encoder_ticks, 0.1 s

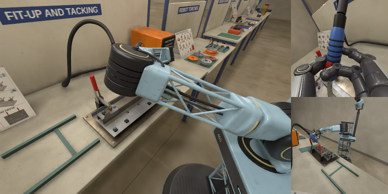R joints -1 73 -80 116 145 114 -1, 675 -430 1065, 96 13 -25, 2 -92 -39, 0, tips 0 -44 178, 30 10 173, 0 -26 116, -30 5 171. Torso joints 477. Base. Camera 472 284 1433, 4 -77 -64, -99 -10 5
2040,2883,1136,3372,3698,3342,2033,0,0,-44,178,30,10,173,0,-26,116,-30,5,171,477,0,0,2048

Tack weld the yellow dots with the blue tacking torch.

2061,2862,1155,3353,3671,3333,2014,0,0,-21,173,30,-4,167,0,-25,116,-30,-6,166,476,0,0,2048
